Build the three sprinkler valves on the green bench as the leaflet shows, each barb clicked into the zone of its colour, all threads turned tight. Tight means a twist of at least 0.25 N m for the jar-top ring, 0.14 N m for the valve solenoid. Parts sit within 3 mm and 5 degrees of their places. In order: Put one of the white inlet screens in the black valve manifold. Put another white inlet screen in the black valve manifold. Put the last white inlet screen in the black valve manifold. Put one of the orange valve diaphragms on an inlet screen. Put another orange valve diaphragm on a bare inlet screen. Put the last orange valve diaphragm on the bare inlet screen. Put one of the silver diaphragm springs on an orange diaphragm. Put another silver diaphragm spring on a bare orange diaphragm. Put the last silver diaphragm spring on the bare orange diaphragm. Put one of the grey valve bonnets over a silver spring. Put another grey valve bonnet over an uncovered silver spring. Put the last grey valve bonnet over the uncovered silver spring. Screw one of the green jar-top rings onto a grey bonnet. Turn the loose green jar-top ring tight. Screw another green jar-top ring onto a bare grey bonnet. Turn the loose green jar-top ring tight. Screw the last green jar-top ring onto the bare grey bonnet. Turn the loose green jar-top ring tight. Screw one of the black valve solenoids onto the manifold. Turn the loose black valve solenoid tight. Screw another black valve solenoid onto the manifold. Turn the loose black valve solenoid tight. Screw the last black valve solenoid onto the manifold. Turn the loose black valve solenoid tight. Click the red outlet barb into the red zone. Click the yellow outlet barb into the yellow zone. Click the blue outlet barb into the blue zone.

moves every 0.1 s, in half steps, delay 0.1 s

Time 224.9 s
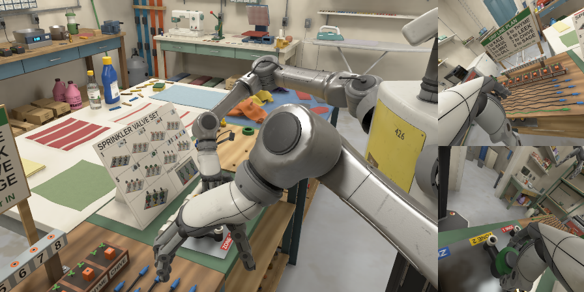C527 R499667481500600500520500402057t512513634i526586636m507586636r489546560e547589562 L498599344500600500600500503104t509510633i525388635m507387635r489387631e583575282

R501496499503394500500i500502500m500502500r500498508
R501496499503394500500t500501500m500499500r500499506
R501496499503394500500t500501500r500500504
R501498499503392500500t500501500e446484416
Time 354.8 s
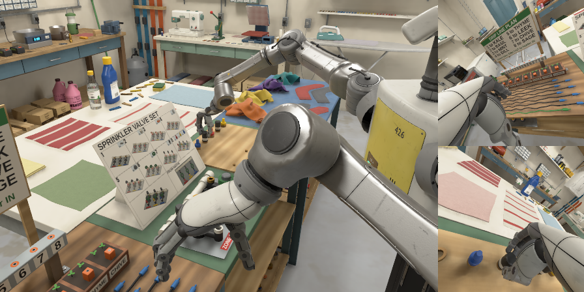C527 R488670606500600500433500575026t515529634i526572635m507571635r489543571e575568577 L498599344500600500600500503104t509510633i525388635m507387635r489387631e583575282

Rt500499500i500496500m499500500
Ri500496500m500500499
Ri500496500
Rt501507499i500499500m500496499
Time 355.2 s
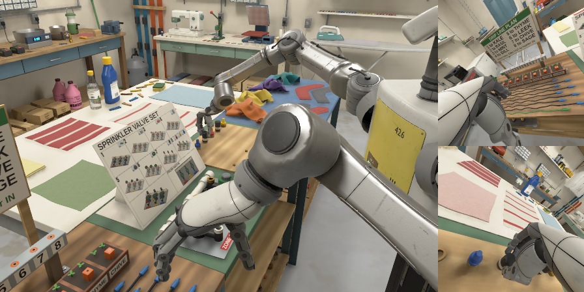C527 R488670606500600500433500575023t515529634i526568635m507569636r489543571e575568577 L498599344500600500600500503104t509510633i525388635m507387635r489387631e583575282

Rt502517496i499496498m500492498r500500497
Rt501515496
Rt501515496i499493498m500492497r500500497
Rt501517495i499491497m499490496r500500497
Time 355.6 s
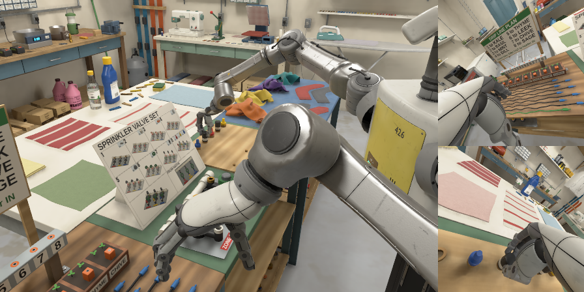C527 R488670606500600500433500575020t516532634i526568635m507568635r489543569e575568577 L498599344500600500600500503104t509510633i525388635m507387635r489387631e583575282

Rt501518495r500500497
Rt501518495i498490497m499489496r500500497
R501492499t501519495r500501497
R501472499t501519494r500501497
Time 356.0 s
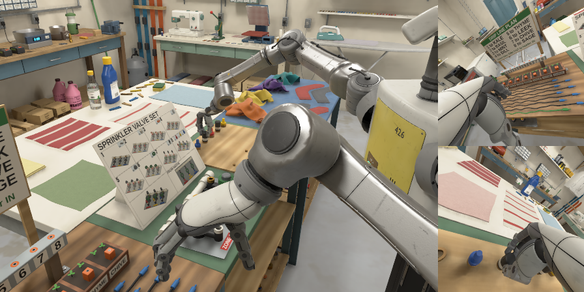C527 R488670606500600500433500575019t516532634i526567635m506567635r489543565e575568577 L498599344500600500600500503104t509510633i525388635m507387635r489387631e583575282

R504450496t501519494r500501497
R509428478500494500500t501519494
R513420455500488500500t501520493m500489495r500501498
R519434427500482500500t502523492i498489496m500488494
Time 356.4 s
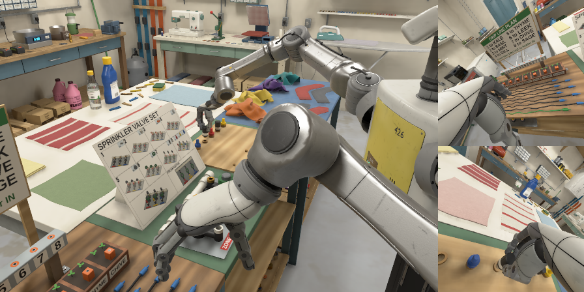C527 R488661604500600500432500573019t516532634i526567635m506567635r489545562e580563578 L498599344500600500600500503104t509510633i525388635m507387635r489387631e583575282

R524458406499476499500t502525491i498487496m500486494r500502499
R526480396499474499500t502527490
R526492393499472499500t502526490
R520496390499472499500t502526490m499485493e504490499
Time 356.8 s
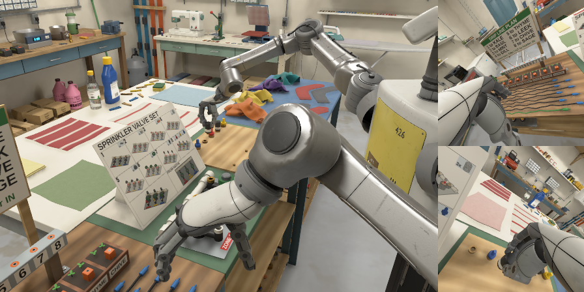C527 R493651586500600501421499561018t516533634i526567635m507567635r489546560e590559580 L498599344500600500600500503104t509510633i525388635m507387635r489387631e583575282

R514498390499472499500t502526491i497487495e494490497
R510498389499472499500t502526491e485494495
R505498388499470499500t502526491e473496492
R497498390497472500500t502526490
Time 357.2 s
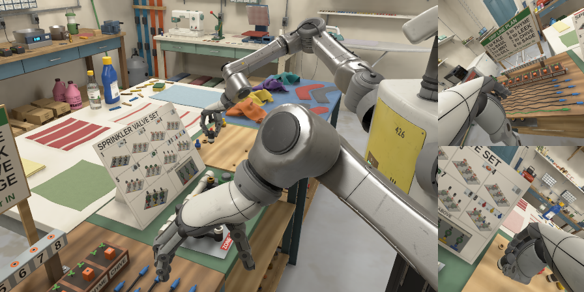C527 R496650562500600501410499543018t516533634i525567635m508567635r489547560e590557579 L498599344500600500600500503104t509510633i525388635m507387635r489387631e583575282

R495500389497472500500t502526490
R492500392499472499500t502526490
R487498394500472500500t502526490
R486498392500472500500t502526491e433496473
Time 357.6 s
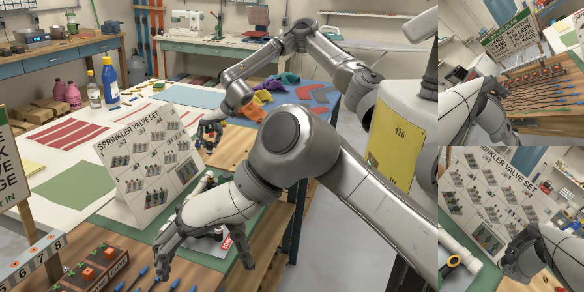C527 R494651538500600500403500523018t516533634i525567635m508567635r489547560e581557577 L498599344500600500600500503104t509510633i525388635m507387635r489387631e583575282

R485498393499472499500t502526491e430494467
R482496393497472500500t502526491e430498464
R482498393499474501500t502526491e428502461
R483500395500474500500t502526491e426504457
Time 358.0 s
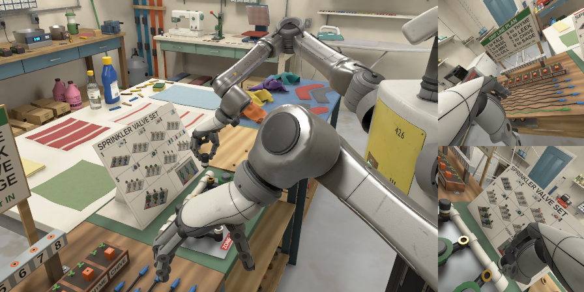C527 R490651514500600500400500501018t516532634i525567635m508567635r489547560e567556570 L498599344500600500600500503104t509510633i525388635m507387635r489387631e583575282

R483506398500474500500t502526491i498487496e428506453
R485512412499476501500t502526491e438512457
R491518429499480501500t502526491e447514462
R496528457t502526491e461520473
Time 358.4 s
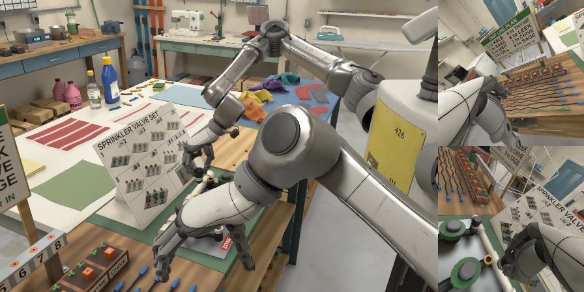C527 R486652492500600501402501482018t516532634i525567635m508567635r489547560e551557560 L498599344500600500600500503104t509510633i525388635m507387635r489387631e583575282

R499534484499496501500t502526491m498485493e476524487
R501524499t502526491e487516493
Rt501526491
Rt501526491
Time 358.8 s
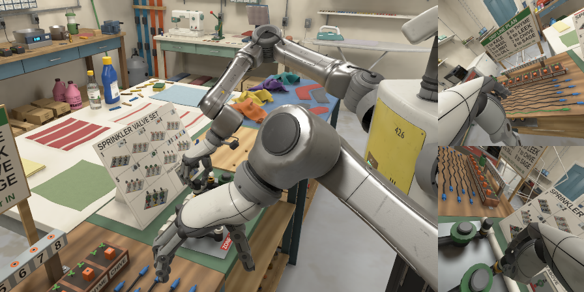C527 R485659486500600500403500477018t516532634i525567635m506567635r489547560e546561557 L498599344500600500600500503104t509510633i525388635m507387635r489387631e583575282

R503496500t501526491
Rt501526491
Rt501526491
R503498503t501526491
R503500503t501526491
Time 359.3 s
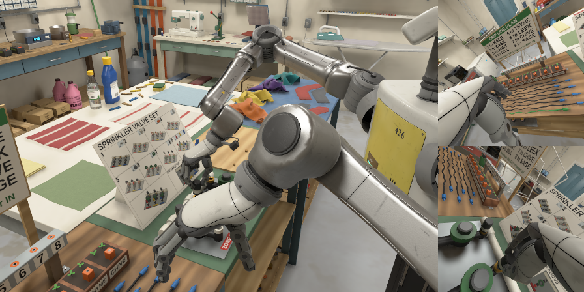C527 R485659486500600500403500477018t516532634i525567635m506566635r489547560e546561557 L498599344500600500600500503104t509510633i525388635m507387635r489387631e583575282

Rt501526491
Rt501526491
Rt500526491
Rt500526491
Rt500526491
Rt500526491
R503500500t500526491
R503504500t500526491
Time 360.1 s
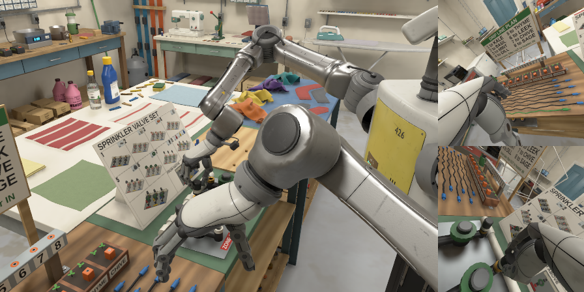C527 R485659486500600500403500477018t516532634i525567635m506566635r489547560e546561557 L498599344500600500600500503104t509510633i525388635m507387635r489387631e583575282

R503508500t500526491
R501510501t500526491
R501508501t499526491
Rt499526491
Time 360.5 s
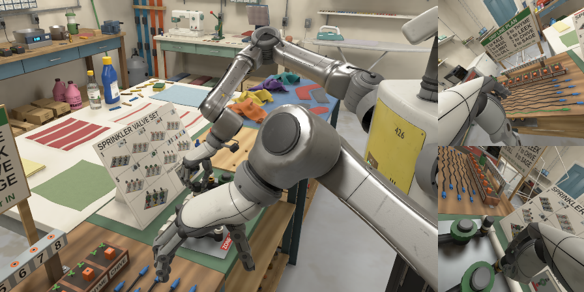C527 R485661487500600500403500477018t516533634i525568636m506567635r489547560e545562557 L498599344500600500600500503104t509510633i525388635m507387635r489387631e583575282

Rt499525491i498486495m500485492
Rt499524491
Rt499524491
R504500499500524500500t498524491
R504500499500564500500t498524491
R504500499500592500500t498524491e449520452
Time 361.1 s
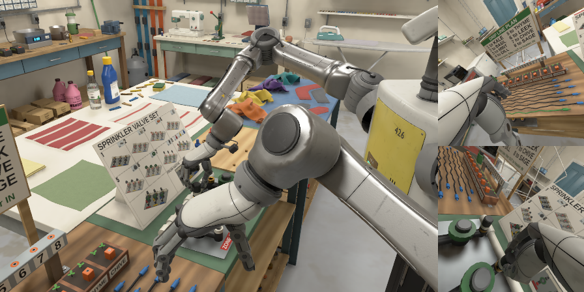C527 R485661487500600500401500484018t516533634i526568635m506567635r489547560e544563556 L498599344500600500600500503104t509510633i525388635m507387635r489387631e583575282

R501500499500600500500t498524491
R501500499503602500500t498524492
R503500500503602500500t498525491
R503500500503602500500t498525491
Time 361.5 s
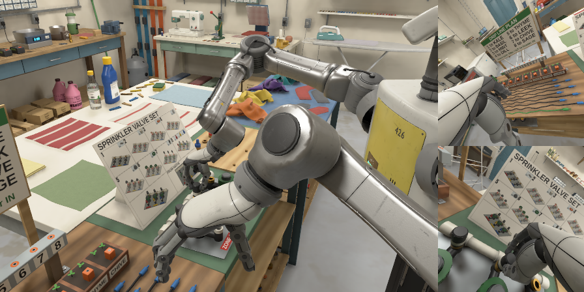C527 R485661487500600499416501554018t516533634i526567635m506567635r489547560e533568544 L498599344500600500600500503104t509510633i525388635m507387635r489387631e583575282

R503500500503602500500t498525491
R503500500501602499500t498525491e464534438
R503500500500602500500t498525491e472524447
R504500502501600499500t498525491e476510448
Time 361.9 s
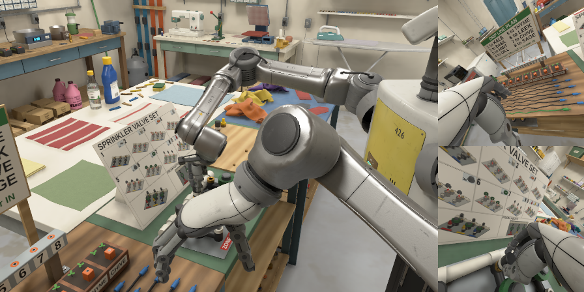C527 R485661486500600499477501597018t516533634i526567635m506567635r489547560e525575532 L498599343500600500600500503104t509510633i525388635m507387635r489387631e583575282

R504500502501600499500t497525491e480504453
R503500503501602499500t497525491e485510464
R503500503500602500500t497525491
R503500503500600500500t497525491e497532497
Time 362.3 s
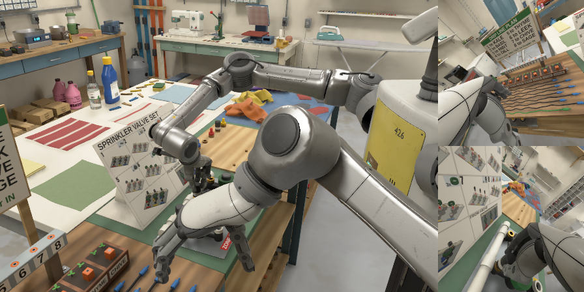C527 R485662486500600500552500585018t516533634i526567635m506566635r489547560e521576523 L498600343500600500600500503104t509510633i525388635m507387635r489387631e583575282

R503500503500600500500t497525491
R503500503500600500500t497525491
R504500504499600501500t497525491
R506500503499600501500t497525491
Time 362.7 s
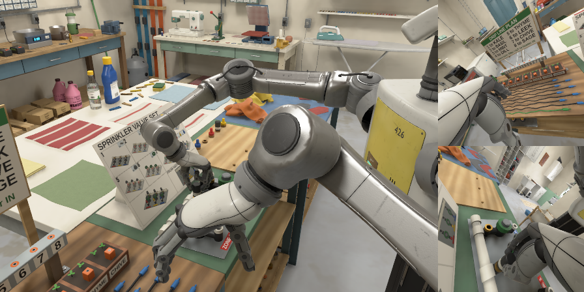C527 R485662486500600501597500525018t516533634i526567635m506566635r489547560e522583526 L498599343500600500600500503104t509510633i525388635m507387635r489387631e583575282

R504500504497600500500t497525491
R504500504497600500500t497525491
R506500503499600501500t497525491
R506500503499600501500t497525491
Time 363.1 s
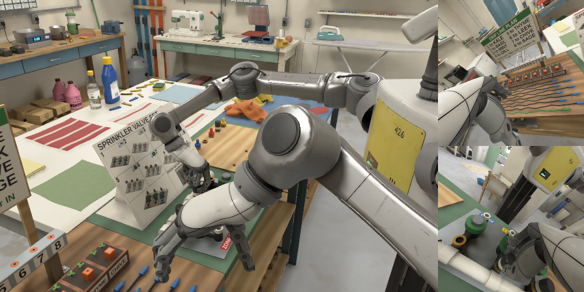C527 R485662486500600501587500450018t516532634i526567635m506566635r489547560e528588539 L498599344500600500600500503104t509510633i525388635m507387635r489387631e584575282

R506500503497600500500t497526491
R506500503497600500500t496526491
R506500503499602501500t496526491
R506500503497580503500t498513496i499494498m500493497
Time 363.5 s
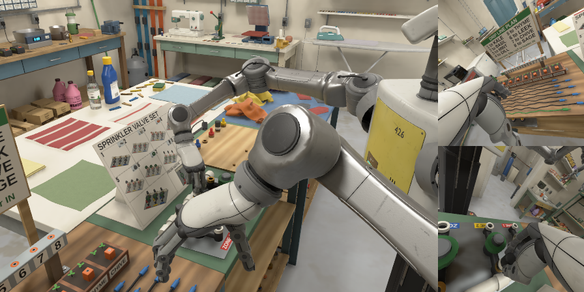C527 R485662486501600501528501404018t516532634i525567635m506566634r489547560e541587555 L498599344500600500600500503104t509510633i525388635m507387635r489387631e583575282

R506500503497538503500t500499500i500499500m500499500
Ri500501500m500501500
Rt500499500
R504500502499476501500i500501500
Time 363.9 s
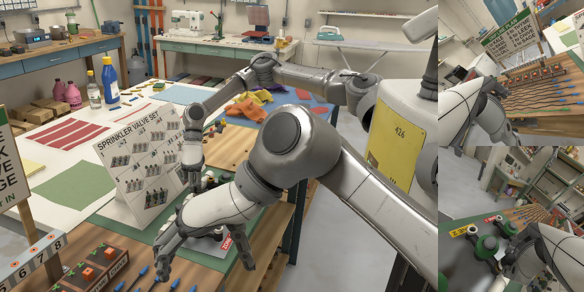C527 R485662486500600500491500400021t515530634i526568635m506567635r489547560e547584562 L498599344500600500600500503104t509510633i525388635m507387635r489387631e583575282

R504498502500432500500t500499500i500501500m500501500
R503500500500402500500t499495500i500505500m500505500
R501500499500392500500i500506500m501507500r500498505
R501498499501392501500t499497500m501506500r500497507
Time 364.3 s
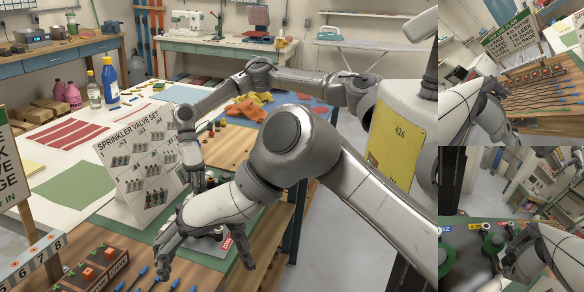C527 R485662487500600500535500406025t515529634i526570635m506570635r489547560e540589555 L498599344500600500600500503104t509510633i525388635m507387635r489387631e583575282

R501496499503392500500m501503500r500497507
R501496499503392500500r500499506
R501496499503392500500m500499500
R501496499504392502500r500500503
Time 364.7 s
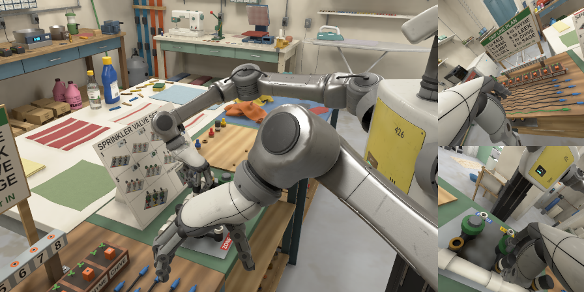C527 R485662487500600498592500461033t515526634i526575635m507576635r489543568e528590538 L498599344500600500600500503104t509510633i525388635m506387635r489387631e583575282

R501498499504392502500
R501498501504392502500
R500496500504392502500e483452456
R500496500503392500500e488434461
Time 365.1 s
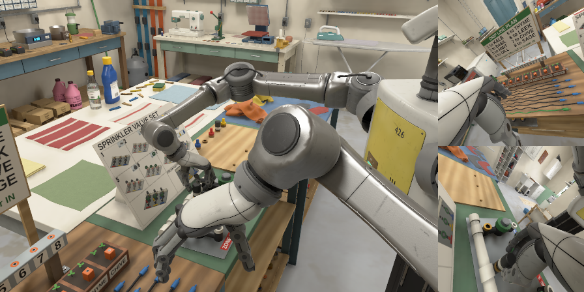C527 R485662486500600499591500541033t515526634i526575635m507575635r489543571e522584526 L498599343500600500600500503104t509510633i525388635m507387635r489387631e583575282

R501496501503392500500
R503496503501392501500
R503498503501392501500
R501498501501392501500
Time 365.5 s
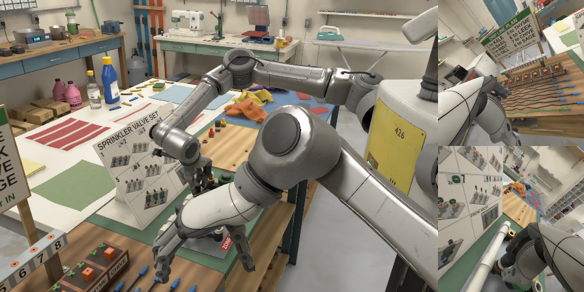C527 R485662486501600500532500595033t515526634i526575635m507575635r489543571e521572522 L498599343500600500600500503104t509510633i525388635m506387635r489387631e583575282

R501498501499392501500
R501496501499392501500
R504496502500392503500
R504496502499394501500t500502500i500496500m500497500
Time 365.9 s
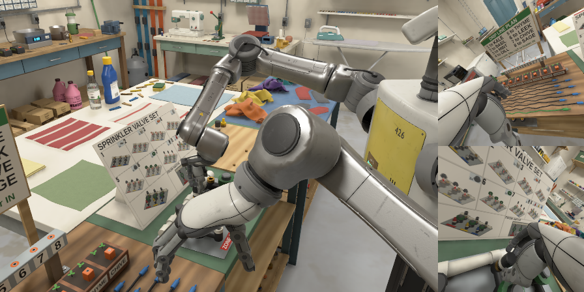C527 R485662486501600500443500582033t515526634i526575635m507575635r489543571e527561532 L498599343500600500600500503104t509510633i525388635m507387635r489387631e583575282

R503498500499394501500t501504500i500495500m500495500
R501498501499392501500i500495500
R503496503497392500500t501503500i500495500m500495500e556480565
R503496503496418501500t500503500i500495500m500495500
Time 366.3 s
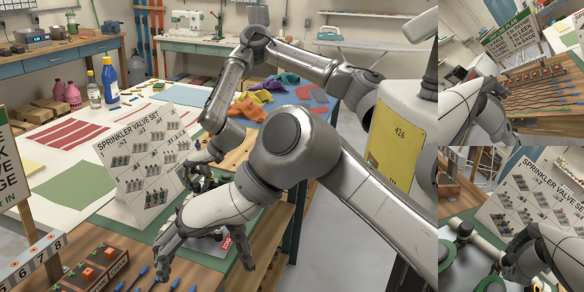C527 R485662486501600501401501515025t515529634i526570636m507571635r489543571e538557547 L498599344500600500600500503104t509510633i525388635m507387635r489387631e583575282

R504496502497460503500i500499500m500501500
R503496500t500503501m500502500
Rt500503500i499494499m500497499
Rt501513496i498489497m500490497r500500497
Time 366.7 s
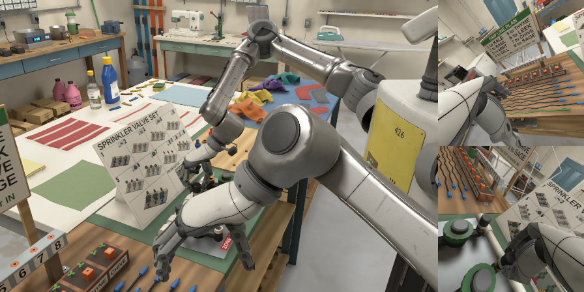C527 R485662487500600501401500487023t515531634i526570636m507570635r489543571e541556550 L498599344500600500600500503104t509510633i525388635m507387635r489387631e583575282

R503498500t501515495i498489497
R503498500497508500500t501518494i498488496m500490496r500500497
R503498500499546499500t502521493i498487496m499490496r500500497
R503498500500586500500t502523491i498486495m499488495r500500497e453518451
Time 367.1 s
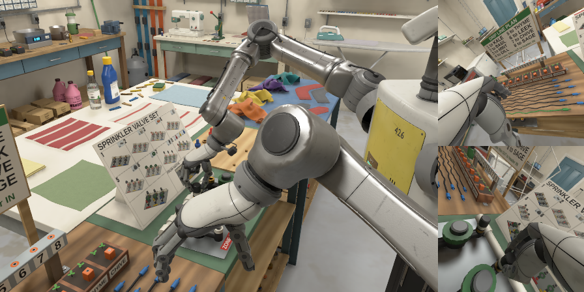C527 R485662487500600500401500490019t516532634i526568636m507568635r489543568e541556550 L498599344500600500600500503104t509510633i525388635m507387635r489387631e583575282

R504498499500604500500t502526490i497485495m499487495r500500497
R501498499501608499500t502526491r500501497
R501498499503608500500t502525491r500501497
R503498500503608500500t502526490r500501497e453530427
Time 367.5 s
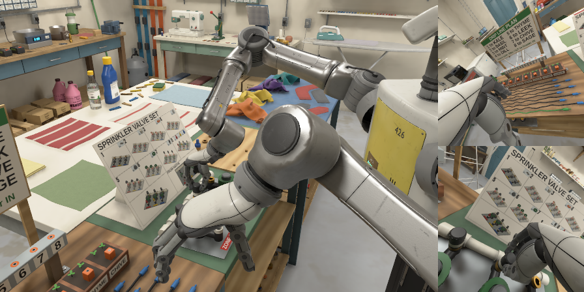C527 R485662487500600499419501558018t516533634i526567636m506567635r489544565e531561539 L498599343500600500600500503104t509510633i525388635m507387635r489387631e583575282

R503498500501608499500t502526490r500501497
R503498500500608500500t502526490m500489495
R504498502500608500500t502526490r500501499
R503498503500606500500t502526490r500502499
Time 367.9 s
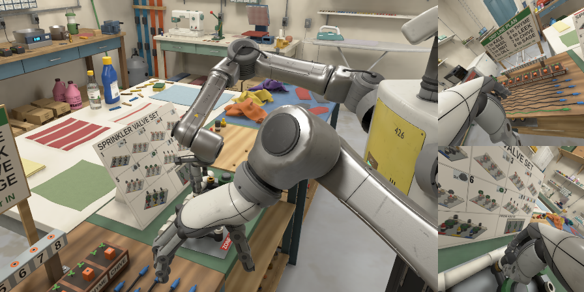C527 R485662486500600500487500599018t516533634i526568636m506567635r489545561e523568526 L498599343500600500600500503104t509510633i525388635m507387635r489387631e583575282

R501498501500606500500t502526490
R503498503500606500500t502526490
R503498503499606499500t502526490
R503498503497606500500t502526490
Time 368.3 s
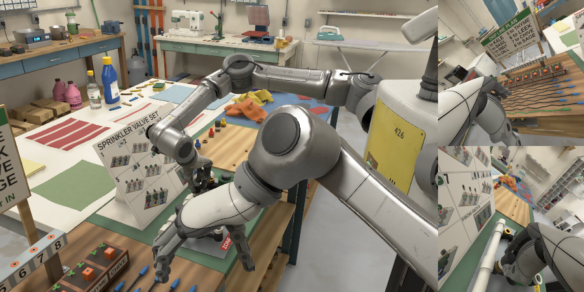C527 R485662486500600501564500577018t516532634i526567636m506567635r489547560e520578522 L498599343500600500600500503104t509510633i525388635m507387635r489387631e583575282

R504498502499606501500t502526490
R504498502499606501500t501526490i498486495e516530537
R504498502499606501500t501526490
R504498504499606501500t501527490
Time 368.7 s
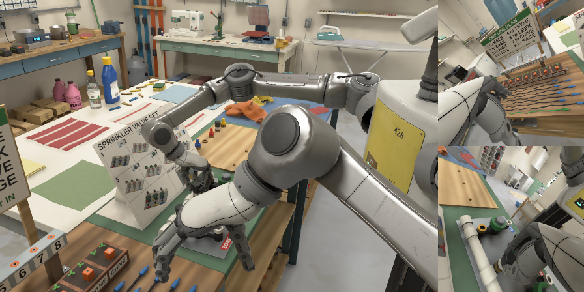C527 R485662486500600501600500506018t516532634i526567636m506566635r489547560e523586529 L498599344500600500600500503104t509510633i525388635m506387635r489387631e583575282

R504498504499606501500t501527490
R506498503499606501500t501527490
R506498503499606501500t501527490
R506498503497606503500t501527490
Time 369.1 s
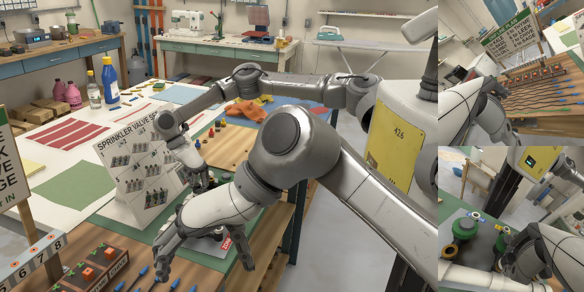C527 R485662486500600501573501431018t516532634i526567635m506566635r489547560e532590544 L498599344500600500600500503104t509510633i525388635m507387635r489387631e584575282

R506498503497606503500t501527490e564482574
R506498503497600503500t501520494i498490497m500491497
R507498502497562503500t500507498i499497499m500497499
R506498500499522501500t500499500i500501500m500500499
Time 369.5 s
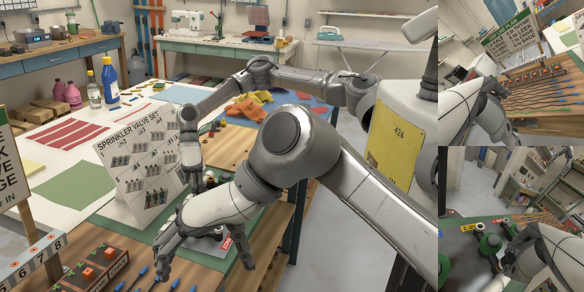C527 R485662487501600501502501400018t516532634i526567636m506566635r489547560e545586560 L498599344500600500600500503104t509510633i525388635m507387635r489387631e583575282

Rm500500499
R504498502500492503500i500501500m500501500
R504498502500454503500t500499500
R504498502500414500500t500497500i500503500m500502500
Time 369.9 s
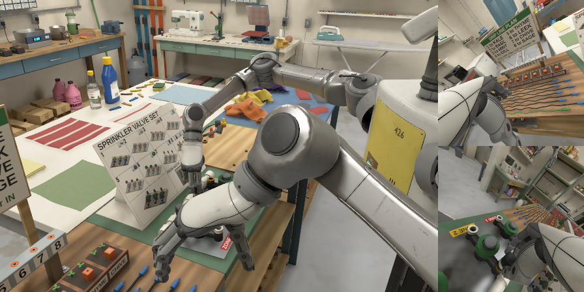C527 R485662487500600500493500400022t515530634i526569636m506569635r489547560e547585562 L498599344500600500600500503104t509510633i525388635m507387635r489387631e583575282

R503500500500396500500t499494500i500507499m500506499r500498503
R500500497500390500500t499496500i500506499m500507499r500497507
R500498497503390500500t500499500i499504500r500497507
R501496499503392500500m500501500r500498507
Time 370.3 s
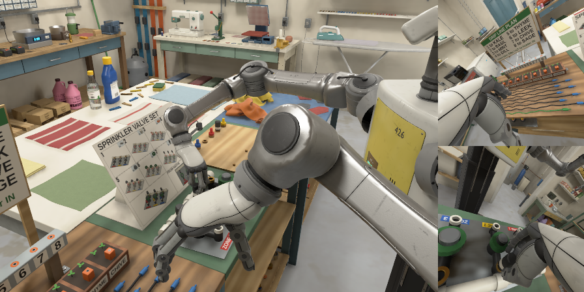C527 R485663487500600499561499421032t514526634i526575635m506574635r489545563e535590549 L498599344500600500600500503104t509510633i525388635m507387635r489387631e583575282

R504498499503392500500r500500505
R504498499504392502500m500499501r500500503
R501498499504392502500r500500502e462470425
R500496500503392500500
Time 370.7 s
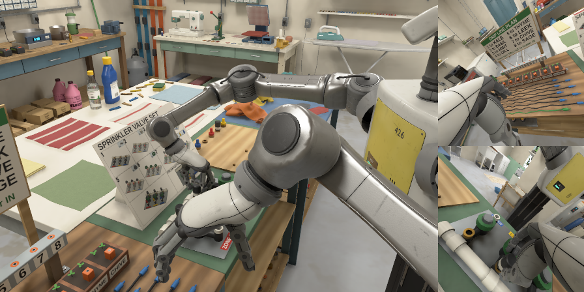C527 R485662487500600499600500491033t515526634i525576636m506576635r489544570e525589532 L498599344500600500600500503104t509510633i525388635m507387635r489387631e583575282

R501496501503392500500
R501498501504392502500
R501498501503392503500
R501498501501392501500
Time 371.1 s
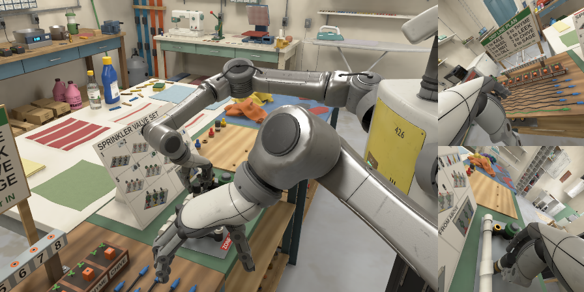C527 R485662486500600499575500567033t515526634i525576636m506576636r489543571e521580523 L498599343500600500600500503104t509510633i525388635m507387635r489387631e583575282

R501498501501392501500
R501498501501390501500
R503496503501392501500
R503496503501392501500e522456532
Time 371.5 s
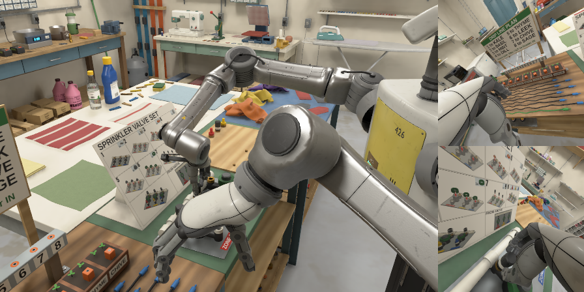C527 R485663486500600500501500600033t515526634i525576636m506576636r489543571e522571525 L498599343500600500600500503104t509510633i525388635m507387635r489387631e583575282

R501498501499392501500
R503498500499392501500i500498500m500498500
R504496502499394501500t501504501i500495500m500495500
R503496503499394501500i500495500m500494500e552474569
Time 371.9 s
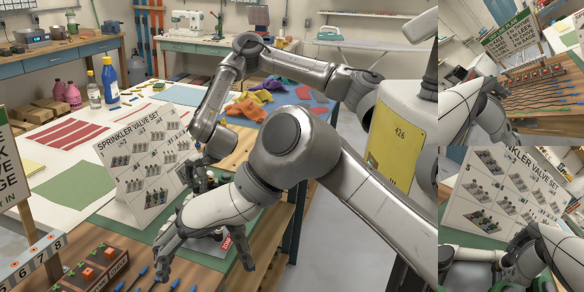C527 R485663486500600500428500569033t515526634i525575636m506575636r489543571e529563535 L498599343500600500600500503104t509510633i525388635m506387635r489387631e583575282

R503498503499392501500t501504500i500494500m500494500
R504498502499398501500t501505500i500494500m500494500
R503496503497438500500t501505500i500494500m500497500
R503496500496478501500t500500499i500498499
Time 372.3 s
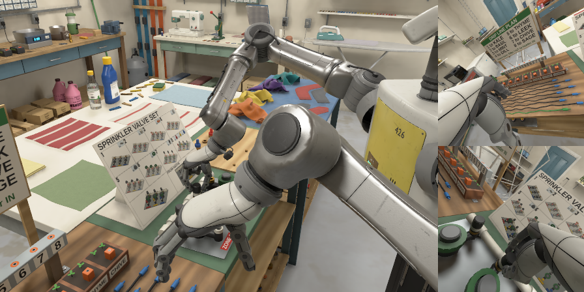C527 R485662487500600502400500497022t515531634i526570636m506569636r489543571e540558549 L498599344500600500600500503104t509510633i525388635m507387635r489387631e583575282

Rt501510497i499493497m500494497r500500499
Rt502521493i498488496m500490495r500500497
R503496500500508500500t503528490i498485495m500486494
R503496500499546499500t503527490m500487494r500500497e475506474
